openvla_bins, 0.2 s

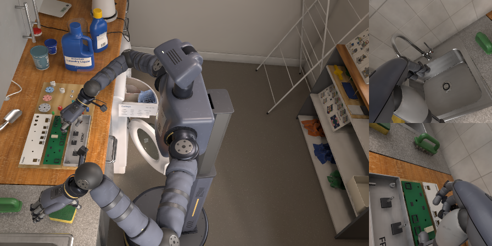R -522 27 1625, -33 63 70, -58 45 -68, 33, tips 17 13 113, 16 79 110, 6 44 74, -10 40 66, -21 39 60. L -384 258 1074, -13 64 76, 98 -5 21, 96, tips 15 12 123, 21 -106 124, 4 -106 125, -13 -107 122, -28 -104 102. Base. Camera 1431, 13 -64 -76

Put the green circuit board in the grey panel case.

106 130 137 142 84 109 53 128 134 127 129 122 128 128 128 128 128 128 128 128 128 128 128 128 128 128 128 128 255 128 128 128 128 128 128 128 128 128 128 128 128 128 128 128 128 128 128
